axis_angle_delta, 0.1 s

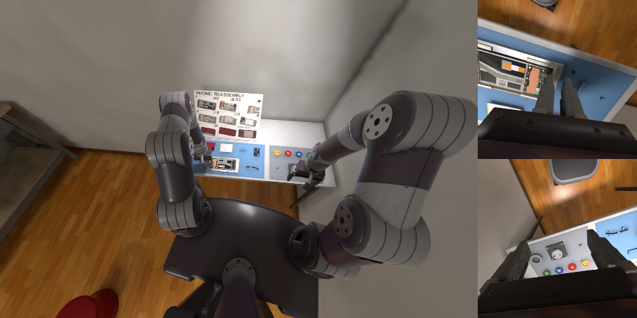R 328 -178 245, 0 0 -100, 0 100 0, 94. L 386 317 62, 0 -1 -100, -27 96 -1, 16. Base. Camera 7 18 894, 48 13 -87, 25 -97 0

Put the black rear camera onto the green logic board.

right position: 0.0 0.0 0.0
left position: -0.9 2.4 -1.2; rotation: 0.01 0.01 1.00 15.8
base: 0.0 0.0 0.0
